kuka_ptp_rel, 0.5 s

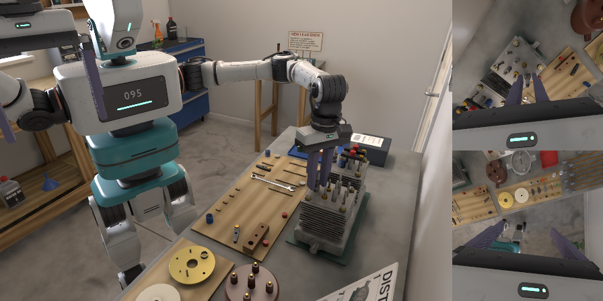R joints 151 28 -122 75 -41 107 -140, 420 -200 461, 0 0 -100, 0 -100 0, 128. L joints 98 48 -93 76 -85 95 -166, 543 330 173, 0 0 -100, -25 -97 0, 25. Torso joints 390. Base. Camera 953 -205 652, -73 46 -50, 55 83 -5

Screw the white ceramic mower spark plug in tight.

L: PTP_REL {A1 -0.09, A2 0.03, A3 0.15, A4 0.04, A5 -0.07, A6 0.03, A7 27.58}
L: GRIP(24.1)
